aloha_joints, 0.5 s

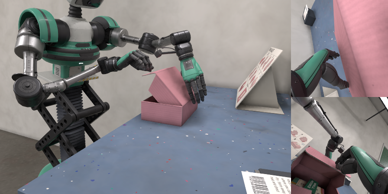R joints 41 31 -64 127 -50 -68 75, 523 -1 968, 88 11 -46, 46 5 89, 0, tips 15 42 124, 21 51 126, 5 50 125, -13 51 122, -27 53 109. L joints 88 9 -68 51 56 -77 -24, 686 70 876, 7 48 -87, -57 74 37, 96, tips 15 8 123, 21 -104 125, 4 -106 125, -13 -107 121, -28 -104 102. Torso joints 195. Base. Camera 1051 -776 1089, -56 79 -25, 82 58 1
[1.545, 0.158, -1.186, 0.889, 0.979, -1.345, -0.414, 1.00, 0.015, 0.008, 0.123, 0.021, -0.104, 0.125, 0.004, -0.106, 0.125, -0.013, -0.107, 0.121, -0.028, -0.104, 0.102, 0.716, 0.534, -1.116, 2.210, -0.876, -1.180, 1.305, 0.00, 0.015, 0.042, 0.124, 0.021, 0.051, 0.126, 0.005, 0.050, 0.125, -0.013, 0.051, 0.122, -0.027, 0.053, 0.109, 0.195, 0.000, 0.000, 0.000]

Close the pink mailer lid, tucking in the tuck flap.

[1.543, 0.161, -1.186, 0.894, 0.977, -1.343, -0.409, 1.00, 0.020, 0.008, 0.123, 0.022, -0.106, 0.124, 0.004, -0.107, 0.125, -0.012, -0.106, 0.122, -0.028, -0.104, 0.102, 0.692, 0.529, -1.128, 2.135, -0.937, -1.138, 1.379, 0.00, 0.015, 0.045, 0.123, 0.021, 0.049, 0.125, 0.005, 0.050, 0.125, -0.013, 0.052, 0.122, -0.027, 0.053, 0.109, 0.195, 0.000, 0.000, 0.000]
